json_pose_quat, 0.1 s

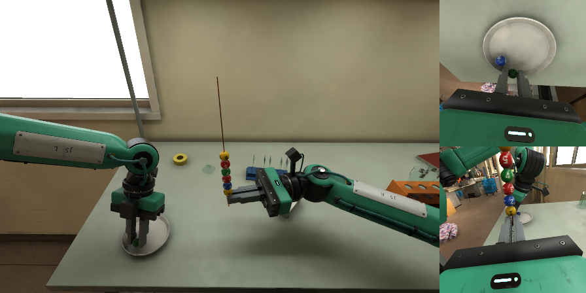R 472 -25 129, -18 98 -4, 98 18 4, 4. L 423 203 31, -41 11 -91, -22 -97 -1, 19. Base. Head 1 35. Camera 143 1 500, 82 1 -57, 1 -100 0
{"right": {"position": [0.472, -0.025, 0.129], "rotation": [0.523, -0.453, -0.561, -0.454], "gripper": 0.004}, "left": {"position": [0.423, 0.203, 0.031], "rotation": [0.030, -0.970, 0.109, 0.214], "gripper": 0.019}, "base": [0.000, 0.000, 0.000], "head": [0.010, 0.605]}

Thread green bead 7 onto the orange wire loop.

{"right": {"gripper": 0.000}, "left": {"position": [0.430, 0.200, 0.054], "rotation": [0.024, -0.972, 0.114, 0.205], "gripper": 0.015}, "head": [0.012, 0.606]}
